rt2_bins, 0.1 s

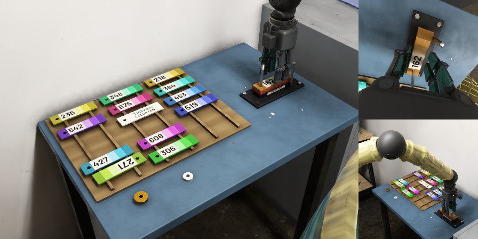R 646 -698 849, -1 1 -100, -98 21 1, 43. Base. Camera 133 187 1500, 55 -53 -64, -71 -70 -3

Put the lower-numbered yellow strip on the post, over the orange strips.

0 130 129 144 128 128 128 158 128 128 128
